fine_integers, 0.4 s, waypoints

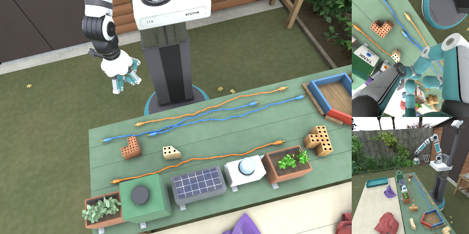R 439 -179 373, 0 0 -100, 0 100 0, 29, tips 0 18 129, 20 -7 113, 16 22 109, -13 17 113, -25 -8 108. Base. Camera 986 -10 1028, -48 -1 -88, 16 98 -10
43910,-17872,37318,0,-31398,10,2850,0,1795,12929,2047,-678,11253,1617,2205,10872,-1265,1733,11277,-2547,-809,10789,0,0,0

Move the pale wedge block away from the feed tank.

43910,-17875,37316,3,-31407,10,3672,0,2789,10203,2459,-811,12289,1636,2238,10873,-1458,1984,12128,-2563,-806,10778,0,0,0
